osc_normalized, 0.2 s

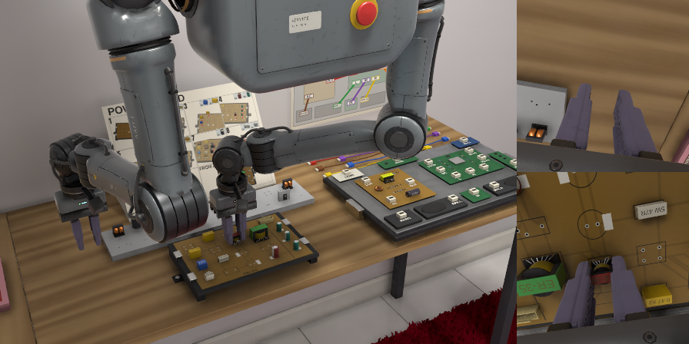R 272 5 36, 0 0 -100, 1 100 0, 21. L 330 321 93, 0 0 -100, -1 100 0, 25. Base. Camera -787 451 840, 79 -38 -49, -45 -89 -2

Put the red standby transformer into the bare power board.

[-0.004, -0.007, -0.006, 0.000, 0.000, 0.000, 1.00, 0.000, 0.000, 0.000, 0.000, 0.000, 0.000, 0.46, 0.000, 0.000, 0.000]
